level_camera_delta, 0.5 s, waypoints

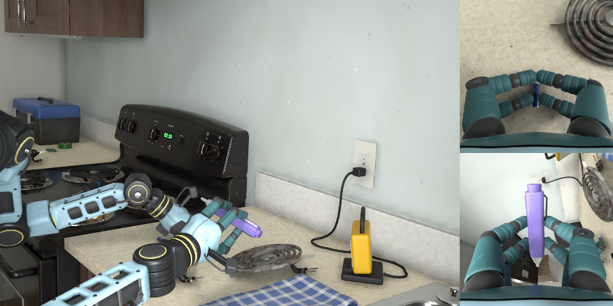R 18 335 1069, 57 -16 80, -18 93 32, 16, tips 19 -16 130, 19 16 131, -19 17 131, -19 -16 131. L -40 500 1382, 75 64 16, 21 0 -98, 0, tips 19 6 108, 19 -7 108, -19 -11 108, -19 11 108. Camera 514, 1 19 98, 100 -4 0

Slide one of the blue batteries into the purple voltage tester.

R500500500500500500485t500528485i500458470m500458470r500541471 L500447500500500500500t500500500i500501500m500502499r500498499
